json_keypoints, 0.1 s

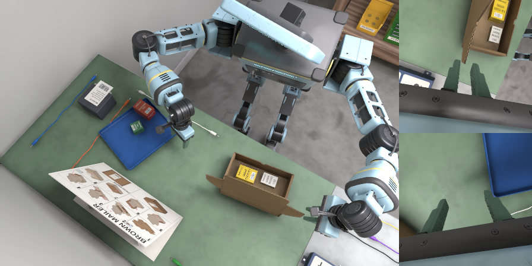R 520 -264 96, 15 -8 -99, -45 -89 1, 66. L 642 267 226, -4 -40 -92, -100 -2 6, 20. Base. Camera 908 50 1232, -36 -20 -91, -40 92 -5
{"right": {"points": [501.8, -253.8, 214.7, 539.4, -225.7, 96.3, 500.4, -301.9, 96.7]}, "left": {"points": [647.8, 314.8, 335.6, 622.4, 266.8, 226.7, 662.4, 267.5, 224.4]}, "base": [0.0, 0.0, 0.000]}

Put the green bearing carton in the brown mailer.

{"right": {"points": [502.9, -316.1, 214.2, 542.5, -291.1, 95.7, 497.8, -364.1, 96.3]}, "left": {"points": [647.4, 314.7, 336.4, 622.3, 266.8, 227.4, 662.2, 267.6, 225.1]}, "base": [-0.1, 0.0, 0.000]}
